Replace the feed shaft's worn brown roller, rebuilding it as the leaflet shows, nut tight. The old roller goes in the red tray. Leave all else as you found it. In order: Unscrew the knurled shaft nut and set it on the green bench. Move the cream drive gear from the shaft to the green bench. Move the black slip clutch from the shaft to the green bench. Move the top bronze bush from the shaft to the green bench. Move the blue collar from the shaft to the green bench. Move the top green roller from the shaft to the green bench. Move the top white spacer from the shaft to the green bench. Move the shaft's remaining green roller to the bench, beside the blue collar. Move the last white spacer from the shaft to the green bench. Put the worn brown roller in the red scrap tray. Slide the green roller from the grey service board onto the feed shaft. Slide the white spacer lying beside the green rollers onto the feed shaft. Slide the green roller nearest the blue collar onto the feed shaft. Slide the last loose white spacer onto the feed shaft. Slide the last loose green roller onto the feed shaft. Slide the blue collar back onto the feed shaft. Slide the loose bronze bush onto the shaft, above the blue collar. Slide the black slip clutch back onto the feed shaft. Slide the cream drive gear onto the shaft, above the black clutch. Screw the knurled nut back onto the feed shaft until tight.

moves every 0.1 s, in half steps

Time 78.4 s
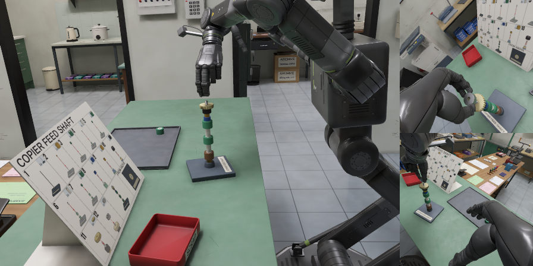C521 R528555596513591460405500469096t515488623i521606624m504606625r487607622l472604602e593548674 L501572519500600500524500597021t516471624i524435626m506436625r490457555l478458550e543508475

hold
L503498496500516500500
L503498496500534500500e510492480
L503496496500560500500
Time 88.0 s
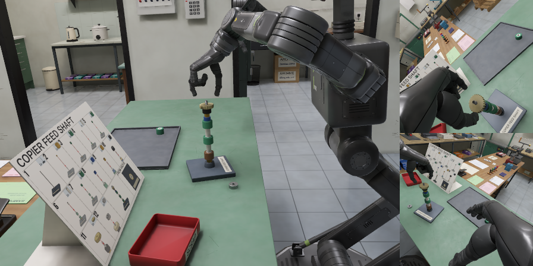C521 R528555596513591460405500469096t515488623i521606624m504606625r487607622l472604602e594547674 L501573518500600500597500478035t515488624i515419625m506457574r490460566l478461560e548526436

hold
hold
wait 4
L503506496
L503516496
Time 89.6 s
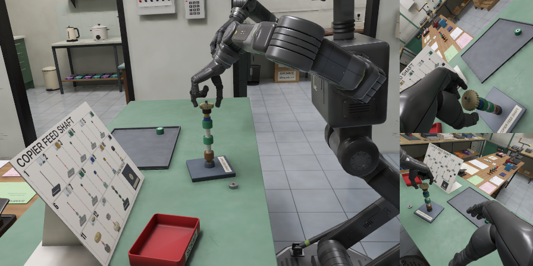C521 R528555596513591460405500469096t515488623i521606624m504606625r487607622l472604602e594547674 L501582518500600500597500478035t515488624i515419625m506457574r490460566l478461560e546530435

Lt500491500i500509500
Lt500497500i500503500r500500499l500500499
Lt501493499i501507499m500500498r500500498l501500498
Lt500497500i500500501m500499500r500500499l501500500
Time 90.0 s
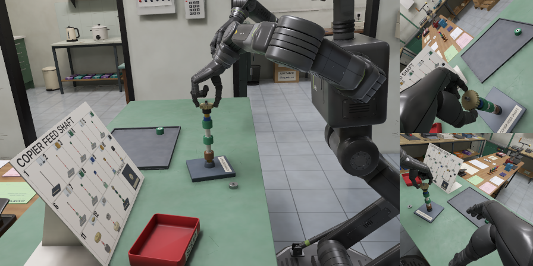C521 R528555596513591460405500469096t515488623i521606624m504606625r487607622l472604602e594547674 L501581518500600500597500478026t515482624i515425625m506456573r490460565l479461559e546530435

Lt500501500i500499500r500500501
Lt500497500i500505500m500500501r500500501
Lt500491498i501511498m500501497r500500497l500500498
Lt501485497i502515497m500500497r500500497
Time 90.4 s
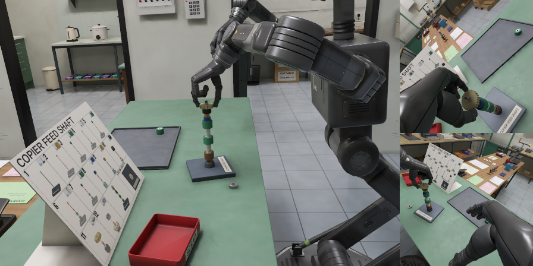C521 R528555596513591460405500469096t515488623i521606624m504606625r487607622l472604602e594547674 L501581518500600500597500478024t515481624i515426625m506456572r490460564l479461558e546530435

Lm500500497r500500497l501500497
Lt501486497i501514497m500500497r500500497l501499497
Lm500500497
Lt501486498m500500497r500500497l500500498
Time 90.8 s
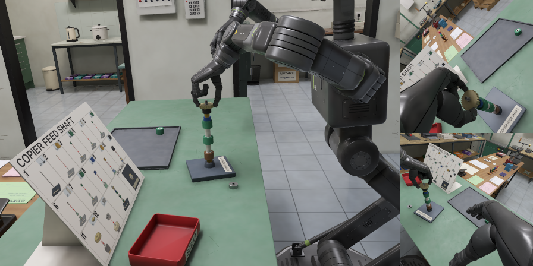C521 R528555596513591460405500469096t515488623i521606624m504606625r487607622l472604602e594547674 L501581518500600500597500478023t515480624i515427625m506456569r490460561l479460555e546530435

Lm500500497r500500497l500500498
L500494498
L500486498m500500497r500499497l500499498
L502468498
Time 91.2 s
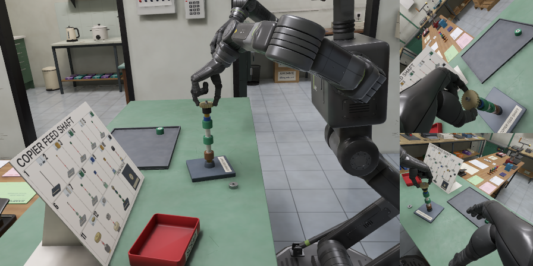C521 R528555596513591460405500469096t515488623i521606624m504606625r487607622l472604602e594547674 L501580518500600500597500478023t516480624i515427625m506456565r490459558l479460553e546529435

L502450498
L500440488t500486497m500499498r500499499l500499499e517478495
L497440471e526484483
L495460442e536504460
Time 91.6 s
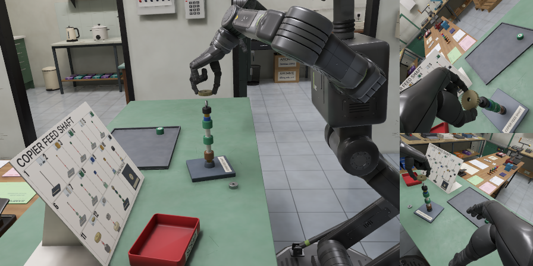C521 R528555596513591460405500469096t515488623i521606624m504606625r487607622l472604602e594547674 L501571516500600500597500478024t515480624i515427625m506455563r490458557l478459551e549526434

L492492413r499499499e545532437
L490534402
L492570415
L494596438
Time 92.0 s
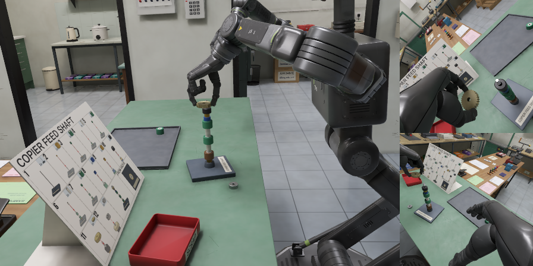C521 R528555596513591460405500469096t515488623i521606624m504606625r487607622l472604602e594547674 L499577498500600500597500478024t515480624i515427625m506455563r490458556l478458551e557534423

L495608460
L497614473e511550476
L499614475e510542481
L499616475
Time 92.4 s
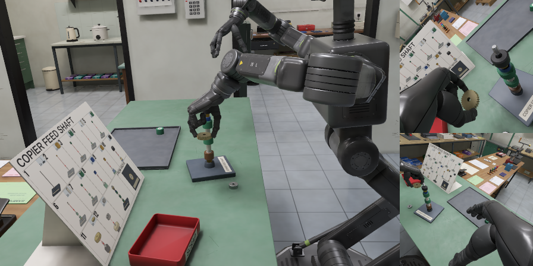C521 R528555596513591460405500469096t515488623i521606624m504606625r487607622l472604602e594548674 L498597493500600500597500478024t515480624i515427625m506455563r490458556l478458551e560545417

L500616478
L499616484
L500618490e490538498
L501610494
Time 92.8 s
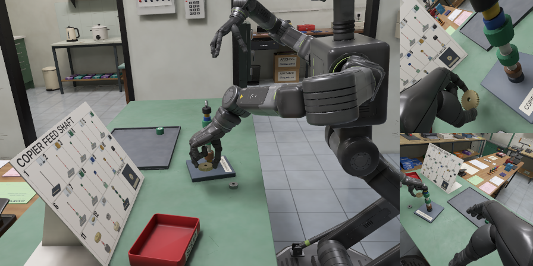C521 R528555596513591460405500469096t515488623i521606624m504606625r487607622l472604602e593548674 L498620489501600500597499478024t515480624i515427625m506455563r490458556l478458551e559553416

L500594498
L500568500
L500542500
L502520500t500493499i501507499
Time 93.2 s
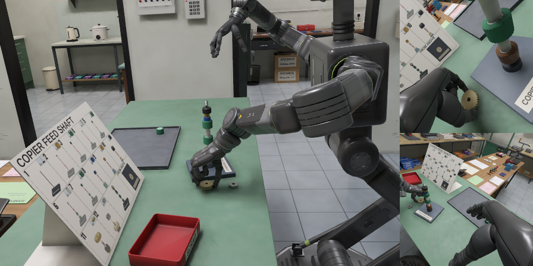C521 R528555596513591460405500469096t515488623i521606624m504606625r487607622l472604602e593548674 L498635489500600500597500478024t515480624i515427625m506455563r490458556l478458551e556559417

L502508500t500499500i500501500
Lt500501500i500499500
Lt500501500i500498500
Lt500502500i500498500
Lt500503500i500497500
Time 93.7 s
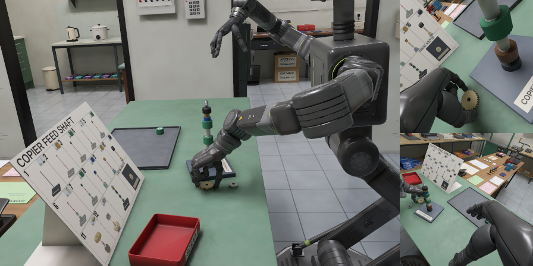C521 R528555596513591460405500469096t515488623i521606624m504606625r487607622l472604602e593548674 L498636489500600500597500478027t515482624i515425625m506455563r490458556l478458551e556559418

Lt500507500i500493500m500501504r500500503l500501501
Lt500507500i500492500m500502507r500501504l501503503
Lt500507500i500493500m500502508r501503504l501502505
Li500495500m500500506r500501505l500501503
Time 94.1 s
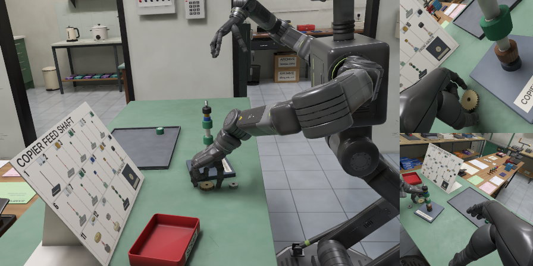C521 R528555596513591460405500469096t515488623i521606624m504606625r487607622l472604602e593548674 L498636489500600500597500478036t515489624i515418625m506457569r490459560l479461554e556559418

Lm500499504l500500502
L500498500t500499500i501498501m500499503r500499503l500500502
L500496500t500495500i500503500r500500503l501500504
L500494500t501489500i501510500m500500499r500500501l501500501
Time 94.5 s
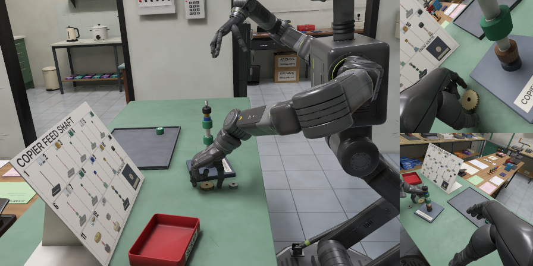C521 R528555596513591460405500469096t515488623i521606624m504606625r487607622l472604602e593548674 L498636489500600500597500478039t515490624i515416625m506456574r490459564l478461557e556559418

L500492500t501485499i501516499m500500497r500500497l501499498
Lt500502500i500499500m500500501r500500501l500500501
Lm500500502
Lt499508500i499492500r500500502l500500502
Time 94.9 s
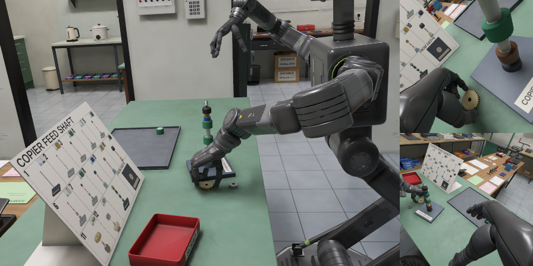C521 R528555596513591460405500469096t515488623i521606624m504606625r487607622l472604602e593548674 L498635489500600500597500478031t515485624i515421625m506456574r490460565l479461559e556559417

Lt500503500i500497500r500500501l500500501
L500496500
L502482498i500501500
L502462500
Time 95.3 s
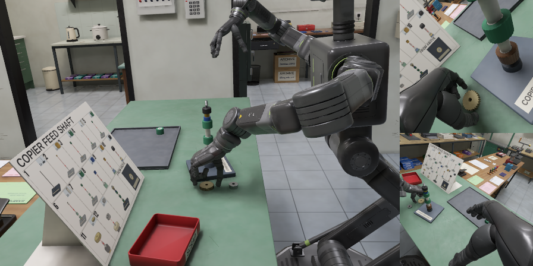C521 R528555596513591460405500469096t515488623i521606624m504606625r487607622l472604602e593548674 L498635489500600500597500478036t515488624i515418625m506456574r490460566l478461560e556559417

L502428500e513470494
L500400502502500500500t500497500i500503500e518458491
L500384508504500501500t500495500i500505500
L503380515506500499500i500505500
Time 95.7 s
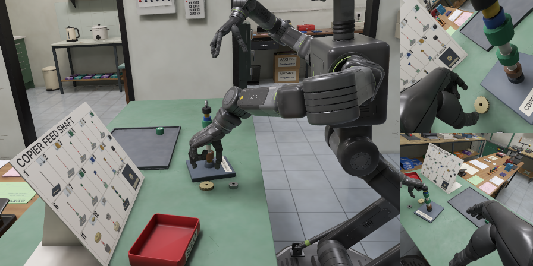C521 R528555596513591460405500469096t515488623i521606624m504606625r487607622l472604602e593548674 L498617490500600501598501478032t515486624i515421625m506456574r490460566l478461560e560552416

L504378519509500498500t500496500i500505500
L504378523511500496500t500496500i500504500
L503380525513500496500t499500500i500501500e505458507
L503382529513502496500t500495499i501505499m500500499r500500499l501500499e500458510
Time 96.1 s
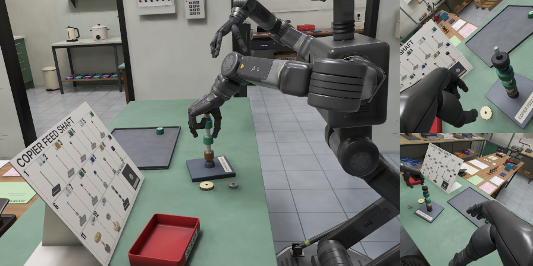C521 R528555596513591460405500469096t515488623i521606624m504606625r487607622l472604602e593548674 L498594494501600508598500478025t515482624i515426625m506456574r490460566l478461560e561546416

L505386540513502496500t500499500i500501500m500501500r500501500l501500500e492452519
L508398554511500496500t500497500i500503500m500500499r500501500
L510424577509500498500t500492499i500508499m500500498r500500498l500500498
L511452592506500499500t499500500i500499500m500500501r500499500l499500500
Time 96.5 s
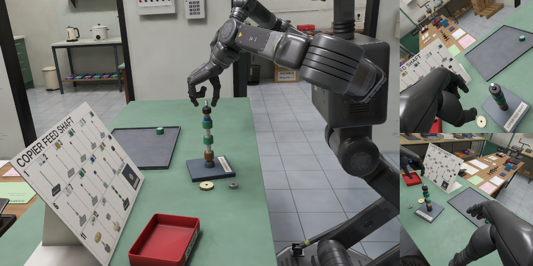C521 R528555596513591460405500469096t515488623i521606624m504606625r487607622l472604602e594548674 L499576502503599515597500478021t515479624i515428625m506457573r490460566l479461559e558536421

L509480581t500502500l500500501
L507494558
L505500529r500500501
hold
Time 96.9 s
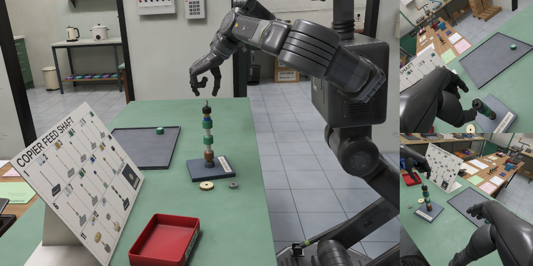C521 R528555596513591460405500469096t515488623i521606624m504606625r487607622l472604602e593548674 L501573518504599517597500478022t515479624i516427625m506457575r490459566l479461560e551531429

hold
hold
hold
L502512500e502496500
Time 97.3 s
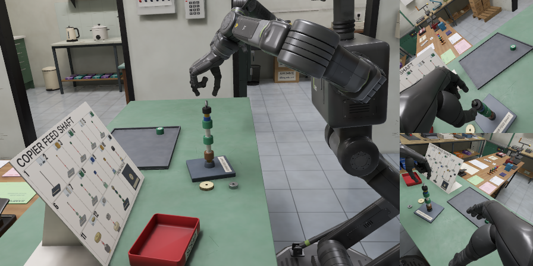C521 R528555596513591460405500469096t515488623i521606624m504606625r487607622l472604602e594548674 L501573517503598517597500478022t515479624i516427625m506457575r490460566l479461560e551532429

L502526500
L502546498
L500556498
L500552498
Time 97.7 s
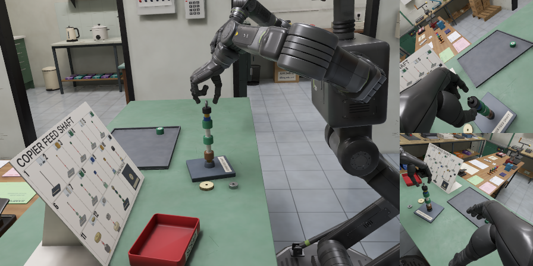C521 R528555596513591460405500469096t515488623i521606624m504606625r487607622l472604602e594547674 L501580518504599517597500477022t515479624i516427625m506457575r490460566l479461560e550534429

L500536498
L502516498
hold
hold
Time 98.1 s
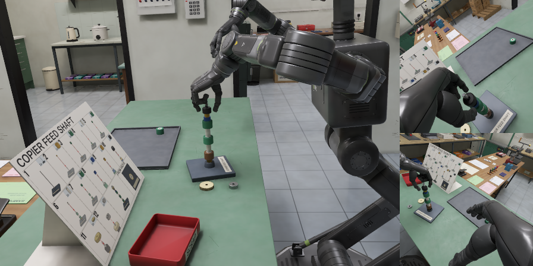C521 R528555596513591460405500469096t515488623i521606624m504606625r487607622l472604602e594547674 L501585518503598517597500477022t515479624i516427625m506457575r490460566l479461560e550536428

Lt500498500i500502500
Lt500492500i500507500
Lt500498500i500503500
Lt500495499i500504499m500500498r500500499l500500499
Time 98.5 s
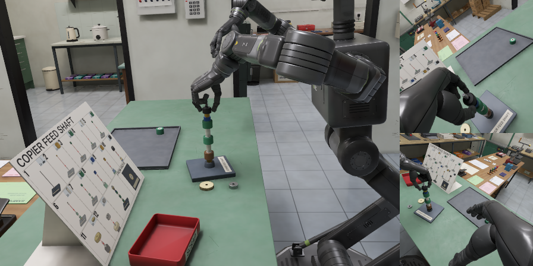C521 R528555596513591460405500469096t515488623i521606624m504606625r487607622l472604602e594547674 L501585518503598517597500477015t515474624i516432625m506457574r490460566l479461560e550536428

Lt500500501i500501500m500499500
Lt500497500i499503500
hold
Lt500495500i500504500r500500501
L500500500t500496499i501504499m500500499r499500500
Lt501491498i502509498m500500497r500500498l500500498
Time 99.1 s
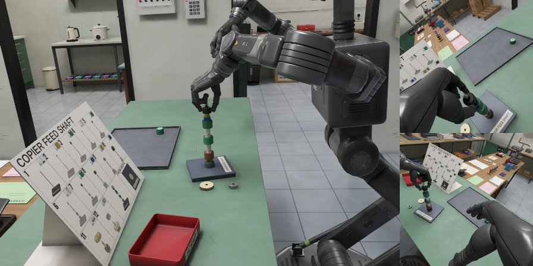C521 R528555596513591460405500469096t515488623i521606624m504606625r487607622l472604602e594547674 L501585518503598517597500477013t515473625i515433625m506456574r490460566l479461559e550536428

Lt501486496i502513496r500500497l501500497
Lm500500497r500500497
Lt501486496i501513496m500500497r500500497l501499497
Lm500500497r500500497
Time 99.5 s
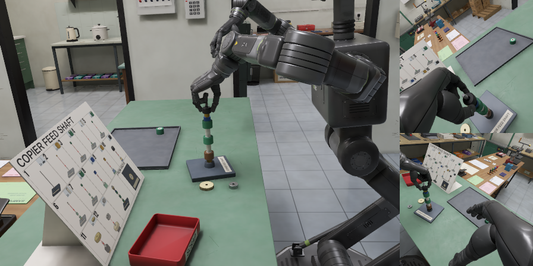C521 R528555596513591460405500469096t515488623i521606624m504606625r487607622l472604602e594547674 L501585518503598517597500478011t515472624i516434625m506456570r490460562l479461556e549536428

Lm500500497r500500497l500500498
Lm500500497r500500497l500500498
L502488498
L502474498m500500497r500499497l500499498
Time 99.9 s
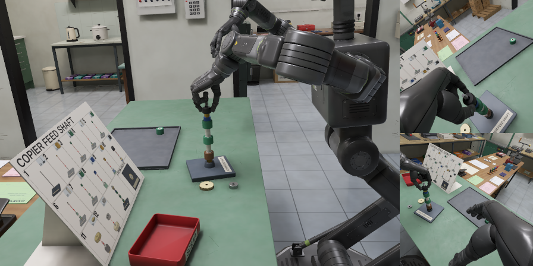C521 R528555596513591460405500469096t515488623i521606624m504606625r487607622l472604602e594547674 L501585518504599517597500477011t515472624i515434625m507456567r490460559l479460553e550536428

L500446498
L500414498m500500497e513464507
L504404491
L511418474m500499498r499499499l500499499
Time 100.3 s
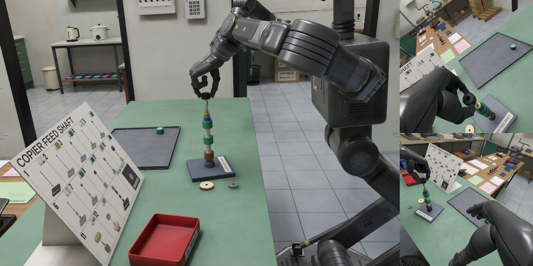C521 R528555596513591460405500469096t515488623i521606624m504606625r487607622l472604602e594547674 L501571517503598517597501478011t515472624i515434625m507456563r490459557l478459552e552530429

L518454446
L524486417
L529524404r500498499
L530552406
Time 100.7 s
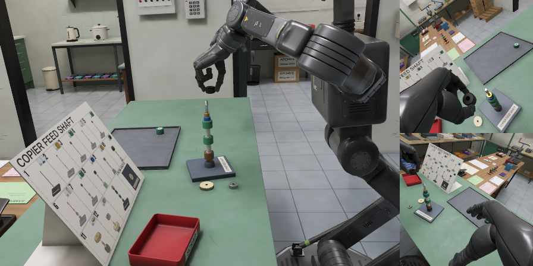C521 R528555596513591460405500469096t515488623i521606624m504606625r487607622l472604602e594547674 L505568504503598517597501478012t515472624i515434625m507455562r490458556l478458551e561536419

L528574420
L521590435
L519598445
L516602450
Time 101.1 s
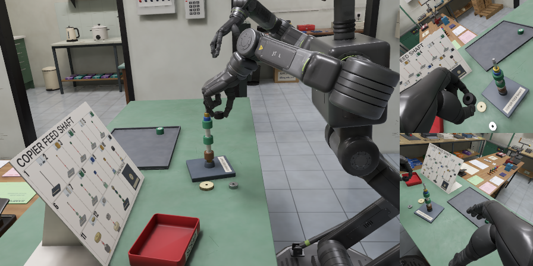C521 R528555596513591460405500469096t515488623i521606624m504606625r487607622l472604602e594547674 L509581491503598517597501477012t515472624i515434625m507455562r490457555l478458551e573549409

L516602448
L516602448
L515602452
L514604458
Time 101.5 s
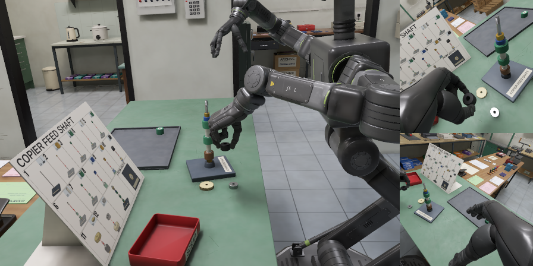C521 R528555596513591460405500469096t515488623i521606624m504606625r487607622l472604602e594547674 L512602481504598517597500477012t515472624i515434625m507455562r490457555l478458551e584559405

L510608467
L508612477
L504604489
L501590494
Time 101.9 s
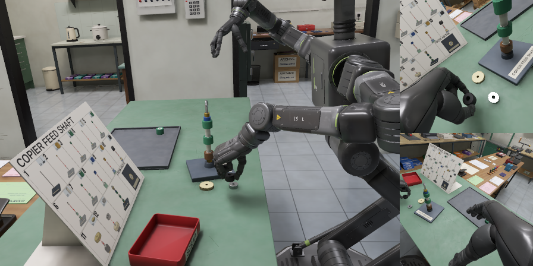C521 R528555596513591460405500469096t515488623i521606624m504606625r487607622l472604602e594547674 L514625475504598517597500477012t515472624i515434625m507455562r490457555l478458551e588563404

L500564500
L500540500
L500520500t501493499i501506499
L500508500t499500500i500501500
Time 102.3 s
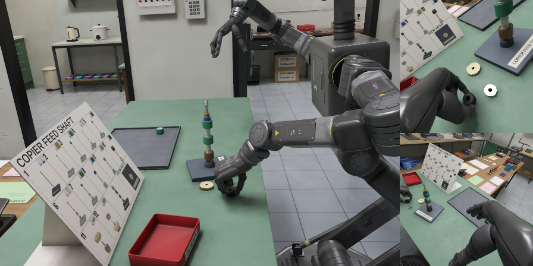C521 R528555596513591460405500469096t515488623i521606624m504606625r487607622l472604602e594547674 L514635475504598517597500477012t515472624i515434625m507455562r490457555l478458551e586564404

Lt500501500i500499500
Lt500501500i500499500
Lt500502500i500498500
Lt500503500i500497500
Lt500506500i500495500m500501504r500502504l500501503
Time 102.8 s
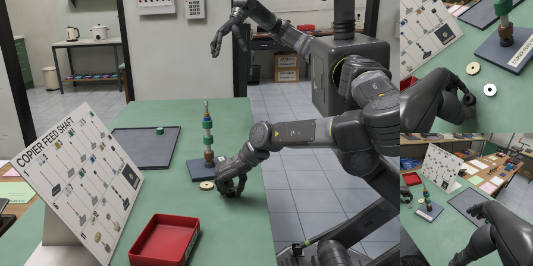C521 R528555596513591460405500469096t515488623i521606624m504606625r487607622l472604602e594547674 L514635475503598517597500477017t514475624i515431625m507455562r490457555l478458551e586564404

Lm500502507
Lm500502508r500502507l501502506
Lm500500506r500500504
Lm500499505r500500504l500500503
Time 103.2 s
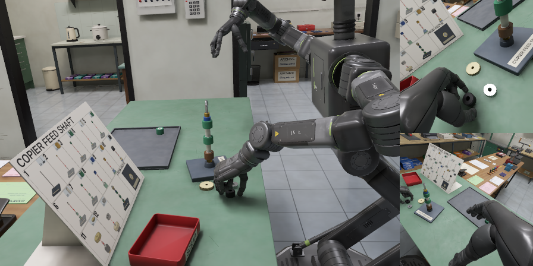C521 R528555596513591460405500469096t515488623i521606624m504606625r487607622l472604602e594547674 L514635475503598517597500477023t514480624i515427625m507457571r490459563l479461557e586564404

Lr500500502l500500502
Lr500500502
Lr500500502
Ll501500501
Lr500501501
hold
hold
hold
L500498502
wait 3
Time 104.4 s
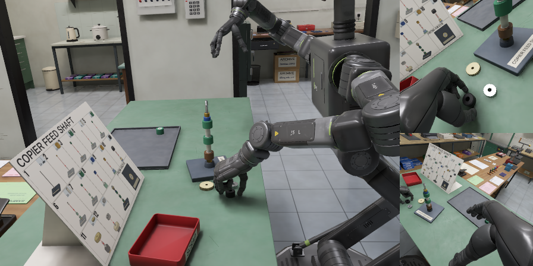C521 R528555596513591460405500469096t515488623i521606624m504606625r487607622l472604602e594547674 L514635475503598517597500477023t514480624i515427625m507456574r490460566l479461559e585564404

L500484502
L500464502
L500432502
L499408506t500497500i500502500
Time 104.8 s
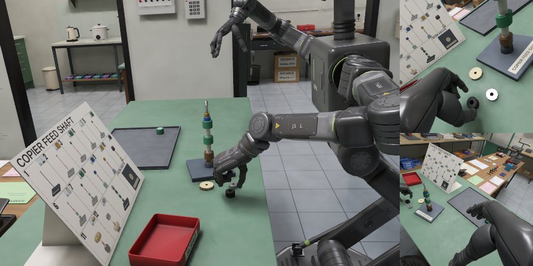C521 R528555596513591460405500469096t515488623i521606624m504606625r487607622l472604602e594547674 L514629476503598517597501478023t514480624i515427625m507456574r490460566l479461559e587563404

L495392515t500495500i500504500
L492390529i500504500
L488392542t500499500i500501500
Re500500498 L484396552t501494499i501506499m500500499r500500499e442460515
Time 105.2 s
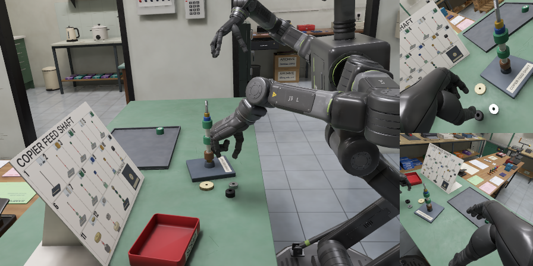C521 R528555596513591460405500469096t515488623i521606624m504606625r487607622l472604602e594547674 L512606482503598517597501478017t515475624i515430625m507456574r490460566l479461559e585561405

L481398555t500499500i500501500m500500501r500500501
L481398555t501495499i501506499m500500499r500500499
L483400558t500502501i500499501m499500501r500500501
L482400562t500497500i500503500r500500499
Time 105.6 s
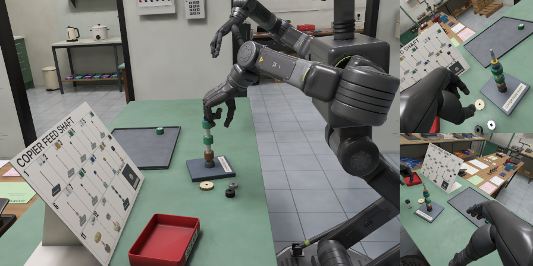C521 R528555596513591460405500469096t515488623i521606624m504606625r487607622l472604602e594547674 L509586492503599517597500478013t515473624i516433625m506456574r490460566l479461559e572551409

L479410569t500502501i499498501m500500501r500500501e434432547
L476422581e430428560
L472446592e426434569
L472470594e429448572
